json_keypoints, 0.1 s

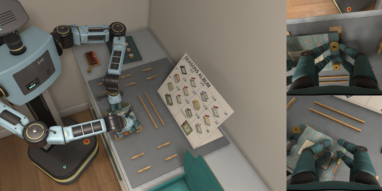R 547 157 73, 6 64 -77, 100 -9 0, 17, tips 19 -16 131, 19 17 131, -19 16 131, -19 -16 131. L 409 187 64, 0 0 -100, -79 62 0, 20, tips 19 18 132, 19 -18 132, -19 -15 130, -19 15 130. Base. Camera 903 -374 1132, -30 53 -79, 84 54 4
{"right": {"points": [539.7, 80.6, 165.3, 528.8, 159.0, 73.2, 565.2, 155.5, 73.3], "thumb": [18.7, -16.2, 130.6], "index": [18.6, 16.5, 131.2], "middle": [-18.6, 16.1, 131.1], "ring": [-18.6, -16.1, 131.2]}, "left": {"points": [408.8, 186.6, 184.0, 393.2, 199.2, 64.0, 425.0, 174.3, 64.0], "thumb": [18.8, 18.3, 131.5], "index": [18.6, -18.2, 131.5], "middle": [-18.6, -14.7, 130.3], "ring": [-18.6, 14.5, 130.4]}, "base": [0.0, 0.0, 0.000]}

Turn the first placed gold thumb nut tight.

{"right": {"points": [539.8, 80.8, 159.2, 528.8, 159.0, 67.0, 565.5, 155.5, 67.1], "thumb": [18.7, -16.1, 130.3], "index": [18.6, 16.5, 131.6], "middle": [-18.6, 17.7, 132.0], "ring": [-18.6, -19.7, 132.6]}, "left": {"points": [409.7, 186.7, 183.1, 400.0, 194.6, 63.1, 419.9, 179.0, 63.1], "thumb": [18.5, 15.6, 130.9], "index": [18.6, -16.1, 130.1], "middle": [-18.6, -15.2, 130.5], "ring": [-18.6, 14.5, 130.3]}, "base": [0.1, 0.0, 0.000]}
